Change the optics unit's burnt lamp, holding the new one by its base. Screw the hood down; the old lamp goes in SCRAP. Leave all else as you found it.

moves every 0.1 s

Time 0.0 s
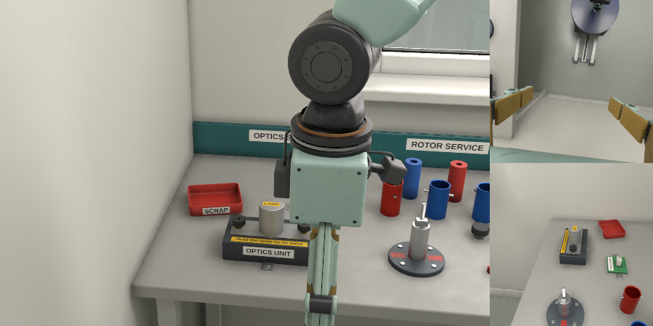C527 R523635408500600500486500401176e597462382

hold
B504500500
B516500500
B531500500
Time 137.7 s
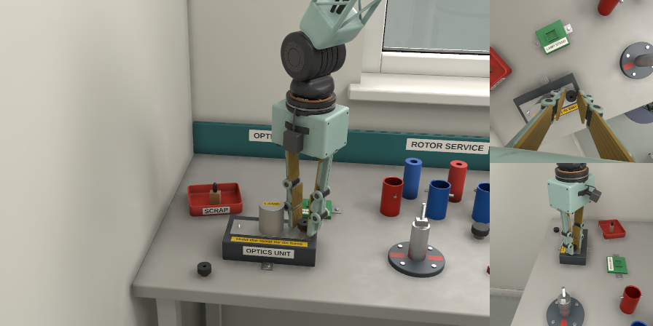C527 R529667514500600500574500432027e574491455

R500500500500541500500
R500500500500542500500
R500500500500542500500
R500500500500542500495
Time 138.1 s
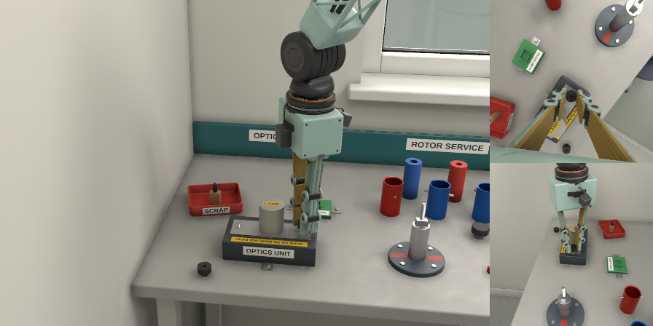C527 R529667514500600500530500405025e574491454

R500500500500542500500
R500500500500541500500
R500500500500541500500
R500500500500541500500
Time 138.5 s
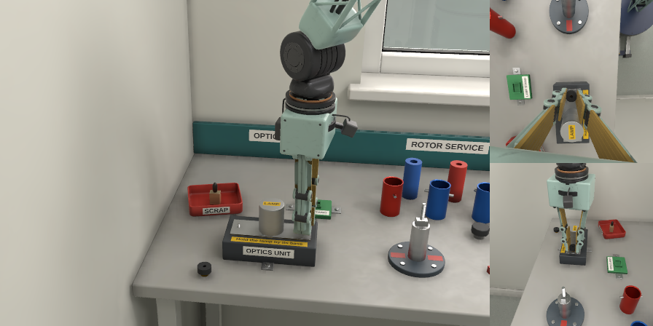C527 R529667514500600500462500407025e574491454

R500500500500541500500
R500500500500541500500
R500500500500541500500
R500500500500540501500
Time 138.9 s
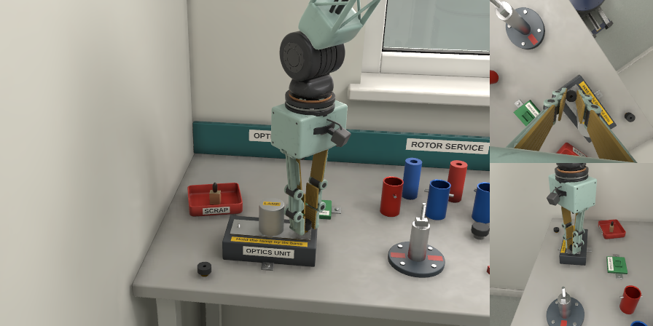C527 R529667514500600500416500445025e574491454

R500500500500528500500
R500500500500512500500
hold
hold
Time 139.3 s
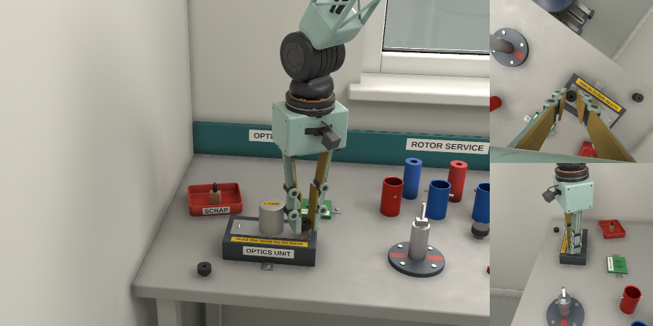C527 R529667514500600500405500468025e574491454

R500500500500483500510
R500500500500466500508
R500500500500458500500
R500500500500458500500
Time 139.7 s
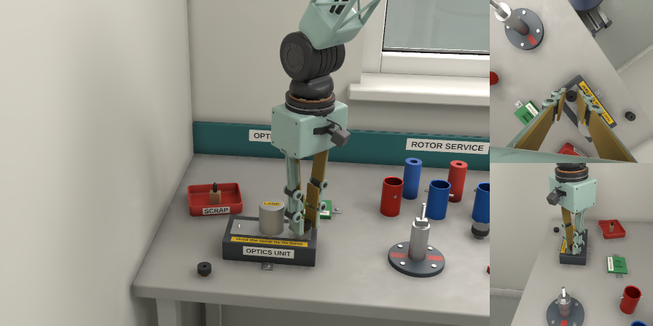C527 R529667514500600500425500434033e574491454

R500500500500459500500
R500500500500459500500
R500500500500459500500
R500500500500459500500
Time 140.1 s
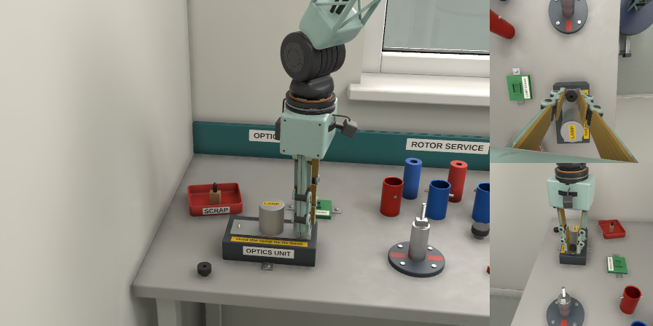C527 R529667514500600500476500403033e574491455

R500500500500459500500
R500500500500459500500
R500500500500459500500
R500500500500459500500
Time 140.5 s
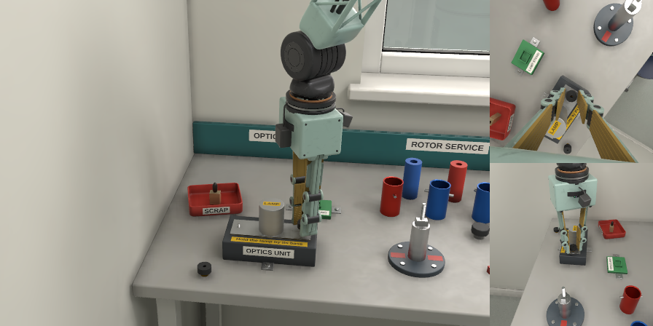C527 R529667514500600500535500406033e574491455

R500500500500458500500
R500500500500459500500
R500500500500477500488
R500500500500509500500
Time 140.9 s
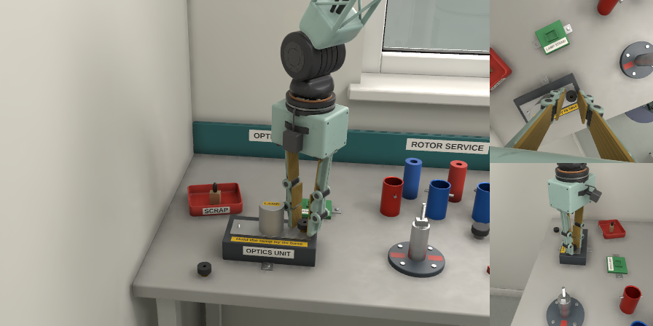C527 R529667514500600500577500436033e574491455

R500500500500533500500
R500500500500542500500
R500500500500542500500
R500500500500541500500
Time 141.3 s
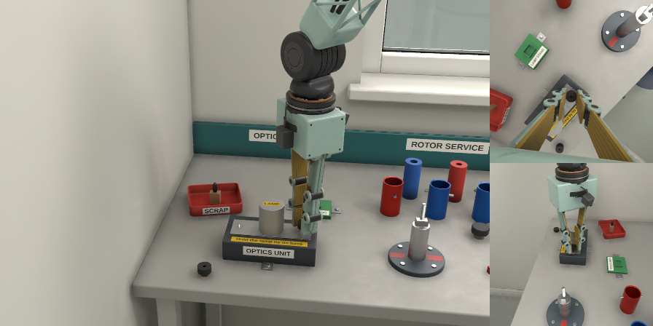C527 R529667514500600500540500409025e574491455

R500500500500541500495
R500500500500541500500
R500500500500541500500
R500500500500541500500
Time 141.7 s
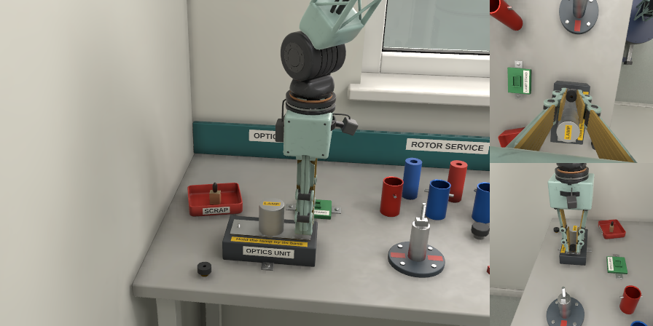C527 R529667514500600500474500403025e574491455

R500500500500541500500
R500500500500541500500
R500500500500541500500
R500500500500542500500
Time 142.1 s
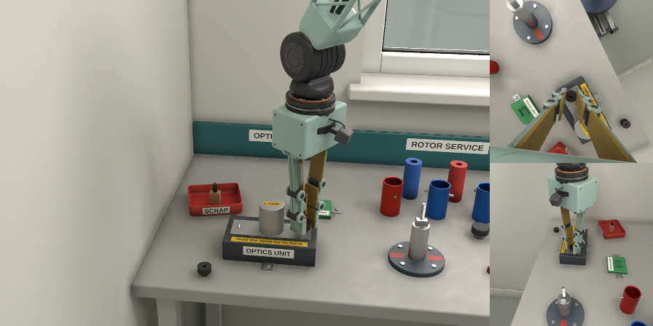C527 R529667514500600500424500435025e574491455

R500500500500536500510
R500500500500508500508
R500500500500477500500
R500500500500461500500
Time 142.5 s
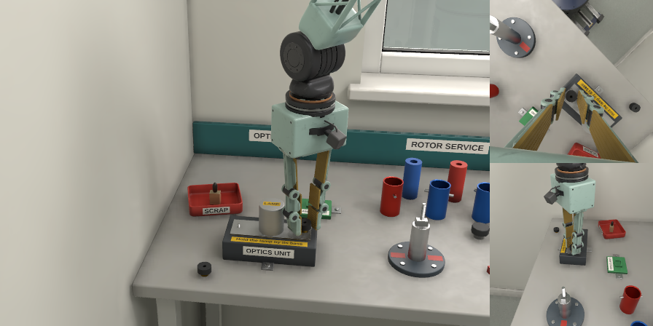C527 R529667514500600500415500447033e574491455

R500500500500458500500
R500500500500458500500
R500500500500458500500
R500500500500459500500
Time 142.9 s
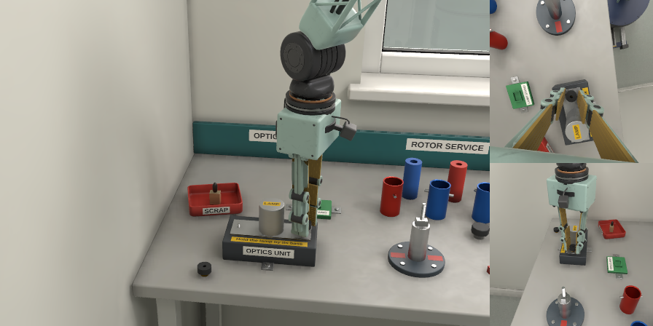C527 R529667514500600500462500408033e574491455

R500500500500459500500
R500500500500459500500
R500500500500459500500
R500500500500459500500
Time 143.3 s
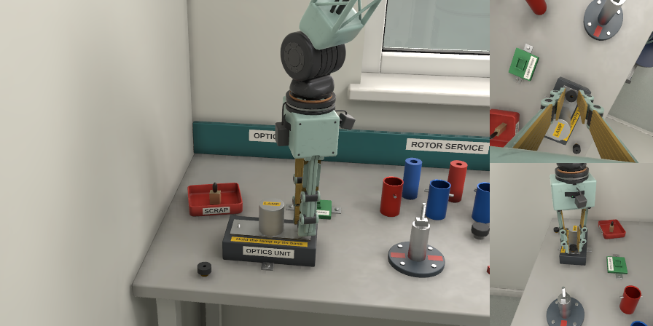C527 R529667514500600500521500402033e574491455

R500500500500459500500
R500500500500459500500
R500500500500459500500
R500500500500477500488
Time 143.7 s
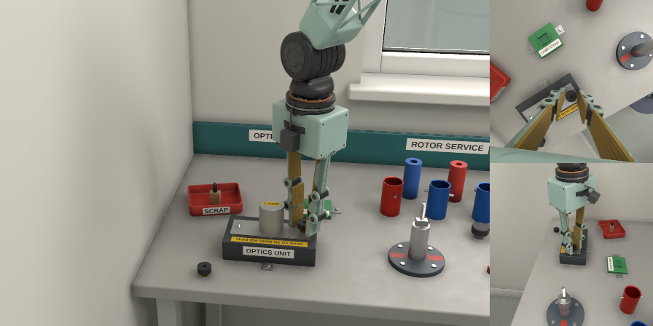C527 R529667514500600500573500431033e574491455

R500500500500509500500
R500500500500533500500
R500500500500541500500
R500500500500541500500
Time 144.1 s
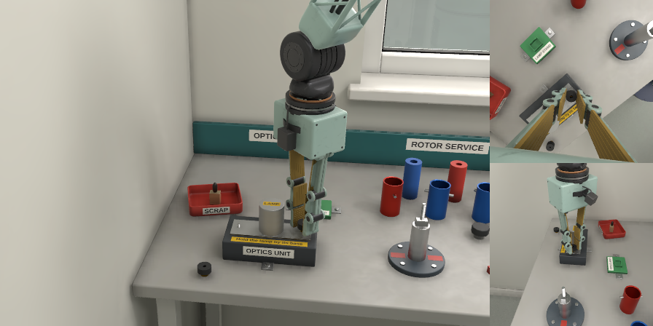C527 R529667514500600500548500412026e574491455

R500500500500541500500
R500500500500541500493
R500500500500542500500
R500500500500542500500
